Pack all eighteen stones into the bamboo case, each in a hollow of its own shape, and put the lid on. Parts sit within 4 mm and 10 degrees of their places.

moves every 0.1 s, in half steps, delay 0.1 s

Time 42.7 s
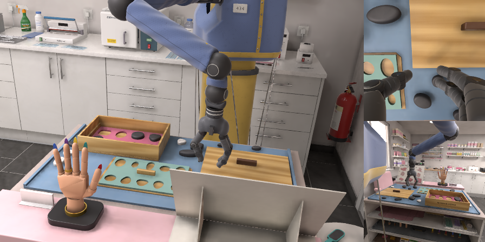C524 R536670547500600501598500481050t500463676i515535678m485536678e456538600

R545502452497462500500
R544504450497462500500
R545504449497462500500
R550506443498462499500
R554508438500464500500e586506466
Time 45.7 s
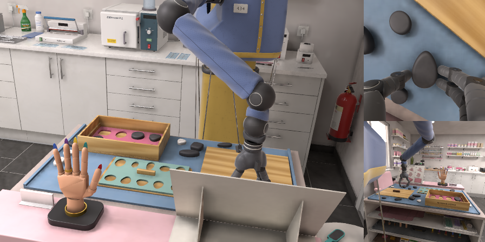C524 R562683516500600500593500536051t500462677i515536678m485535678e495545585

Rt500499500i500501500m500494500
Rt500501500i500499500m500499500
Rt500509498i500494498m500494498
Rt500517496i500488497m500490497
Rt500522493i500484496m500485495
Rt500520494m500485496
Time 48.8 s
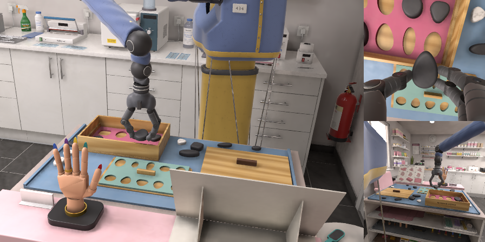C524 R461660582500600500599500489046t500465676i515535678m485532678e400530659

R406504564502512501500
R409506561502510501500
R417508555500506500500
R433508545
R455506533
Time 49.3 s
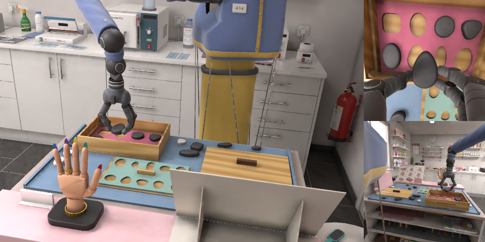C524 R438663597501600500598499482046t500465676i515535678m485532678e391534684

R476502519
hold
hold
R502494501502502501500
hold
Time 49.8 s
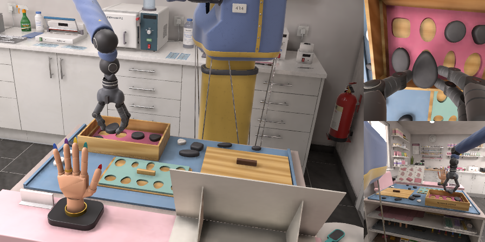C524 R435664599500600500598500481046t500465676i515535678m485532678e390534687

hold
R506506500
R507518495e503498481
R505536497e506500478
R504548498e507504477
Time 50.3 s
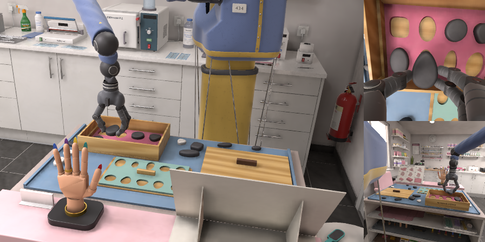C524 R435667598500600501598500481046t500465676i515535678m485532678e391534685

R502552504e506508481
R502542504497500500500e505510486
R502530504e504508490
R503516503e504506490
R503504503e502504494
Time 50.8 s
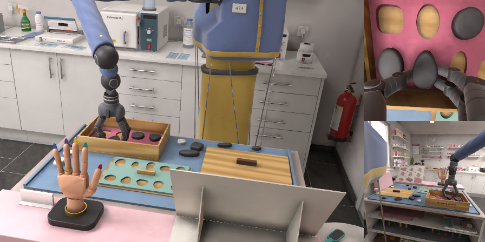C524 R435679598500600500598500481046t500465676i515535678m485532678e392536680

Re501500496
hold
hold
Rt500515496i500488497m500488497
R502496501t500505499i500496499m500496499
Rt500499500i500501500m500501500
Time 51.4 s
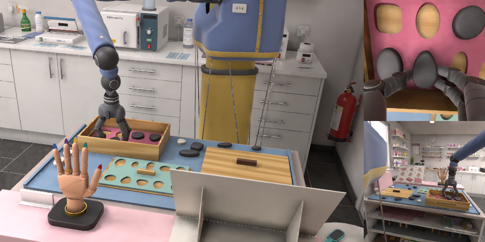C524 R435680598500600500598500481047t500464676i515535678m485532678e392536679

Rt500498500i500502500m500502500
Rt500497500i500503500m500503500
hold
Rt500499500i500501500m500504500
hold
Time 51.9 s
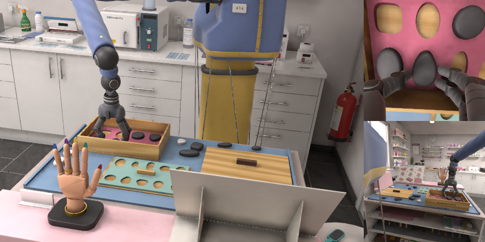C524 R435680598500600500598500481054t500461676i515538678m485536678e392536679

R503494503
R503482503t500499500
R504468501
R512446492500498500500
R523430483500494500500
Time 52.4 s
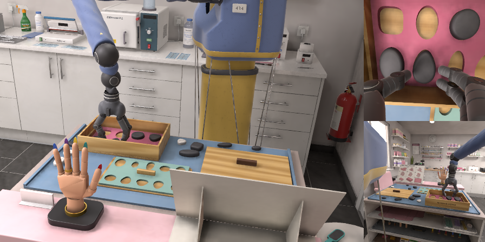C524 R436675598500600500598500481055t500460676i515538678m485538678e392535680

R539438471500490500500
R553458458502486501500
R567478445502478501500
R578490436500472500500e539486407
R584496432500470500500
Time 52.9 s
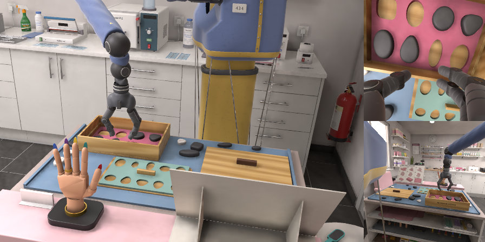C524 R449664586500600500600500495055t500460676i515538678m485538678e395532671

R588496431500470500500
R588498431500468500500
R586498432500468500500
R585500431498468499500e561494410
R588506431498468499500e565494411
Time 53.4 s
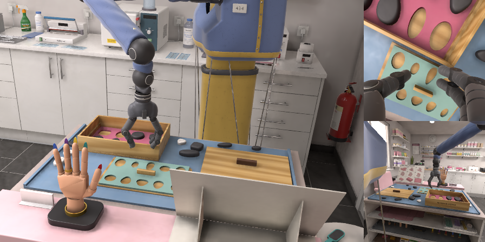C524 R471665567500600500597500525055t500460676i515538678m485538678e409530644

R586510432498468499500
R585512434500468500500
R585512431499468502500
R585512431497470500500
R585512431498468499500e583506427
